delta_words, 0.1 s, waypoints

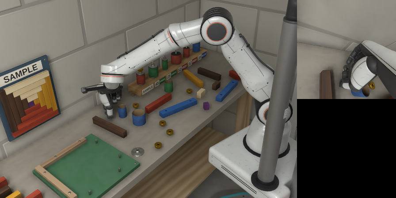R -225 833 1210, 0 100 0, -30 0 95, 16, tips 24 41 154, 24 93 156, 9 62 105, -14 57 94, -30 56 84. Base. Camera 832, -3 54 84, 100 5 0

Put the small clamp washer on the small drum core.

R cw 1 close 5t500503500i501494500m500500500l500500500 B500501500
